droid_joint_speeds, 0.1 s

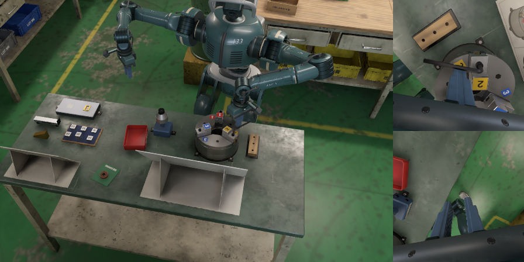R joints 127 85 -114 118 -82 99 67, 351 -391 206, 1 0 -100, -56 -83 -1, 22. L joints 127 45 -126 121 106 -72 127, 384 191 168, 2 2 -100, 87 -49 1, 0. Torso joints 385. Base. Camera 1416 486 1326, -59 -29 -75, -44 90 1

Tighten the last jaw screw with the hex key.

[-0.01, 0.02, -0.01, 0.00, -0.02, -0.02, -0.02, 0.80, -0.20, 0.01, 0.04, -0.62, 0.01, -0.12, -0.23, 1.00, 0.006, 0.000, 0.000, 0.00]
